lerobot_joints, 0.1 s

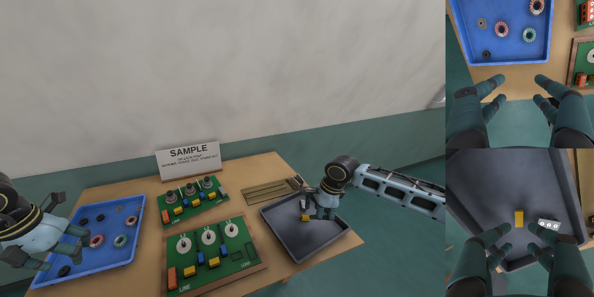R joints 55 89 -68 112 85 -78 38, 385 -419 65, 0 0 -100, 97 -25 0, 24, tips 19 -20 131, 19 20 131, -19 20 131, -19 -20 131. L joints 133 88 -125 131 -84 95 -47, 346 323 176, 0 0 -100, 0 -100 0, 44, tips 19 30 131, 19 -30 131, -19 -30 131, -19 31 131. Torso joints 650. Base. Camera 138 -17 586, 80 -15 -58, -19 -98 0
{"right_j1.pos": 54.9, "right_j2.pos": 89.3, "right_j3.pos": -67.6, "right_j4.pos": 112.1, "right_j5.pos": 84.8, "right_j6.pos": -78.5, "right_j7.pos": 38.0, "right_grip.pos": 22, "right_thumb_x.pos": 18.6, "right_thumb_y.pos": -20.3, "right_thumb_z.pos": 131.3, "right_index_x.pos": 18.6, "right_index_y.pos": 20.3, "right_index_z.pos": 131.1, "right_middle_x.pos": -18.6, "right_middle_y.pos": 20.3, "right_middle_z.pos": 130.8, "right_ring_x.pos": -18.6, "right_ring_y.pos": -20.0, "right_ring_z.pos": 130.7, "left_j1.pos": 132.7, "left_j2.pos": 88.1, "left_j3.pos": -125.0, "left_j4.pos": 131.4, "left_j5.pos": -84.0, "left_j6.pos": 94.9, "left_j7.pos": -46.8, "left_grip.pos": 40, "left_thumb_x.pos": 18.6, "left_thumb_y.pos": 30.1, "left_thumb_z.pos": 130.7, "left_index_x.pos": 18.6, "left_index_y.pos": -30.5, "left_index_z.pos": 130.8, "left_middle_x.pos": -18.6, "left_middle_y.pos": -30.5, "left_middle_z.pos": 130.8, "left_ring_x.pos": -18.6, "left_ring_y.pos": 30.6, "left_ring_z.pos": 130.9, "t1.pos": 649.6, "forward.pos": 0.0, "left.pos": 0.0, "turn_left.pos": 0.0}

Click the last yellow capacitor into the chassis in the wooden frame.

{"right_j1.pos": 54.8, "right_j2.pos": 89.2, "right_j3.pos": -67.7, "right_j4.pos": 112.2, "right_j5.pos": 84.6, "right_j6.pos": -78.5, "right_j7.pos": 38.2, "right_grip.pos": 22, "right_thumb_x.pos": 18.6, "right_thumb_y.pos": -20.5, "right_thumb_z.pos": 131.4, "right_index_x.pos": 18.6, "right_index_y.pos": 20.7, "right_index_z.pos": 131.2, "right_middle_x.pos": -18.6, "right_middle_y.pos": 19.8, "right_middle_z.pos": 130.9, "right_ring_x.pos": -18.6, "right_ring_y.pos": -20.3, "right_ring_z.pos": 130.8, "left_j1.pos": 132.7, "left_j2.pos": 88.1, "left_j3.pos": -125.0, "left_j4.pos": 131.4, "left_j5.pos": -84.0, "left_j6.pos": 94.9, "left_j7.pos": -46.8, "left_grip.pos": 40, "left_thumb_x.pos": 18.6, "left_thumb_y.pos": 30.3, "left_thumb_z.pos": 130.7, "left_index_x.pos": 18.6, "left_index_y.pos": -29.8, "left_index_z.pos": 131.0, "left_middle_x.pos": -18.6, "left_middle_y.pos": -29.8, "left_middle_z.pos": 131.0, "left_ring_x.pos": -18.6, "left_ring_y.pos": 30.4, "left_ring_z.pos": 130.8, "t1.pos": 649.6, "forward.pos": 0.0, "left.pos": 0.1, "turn_left.pos": 0.0}
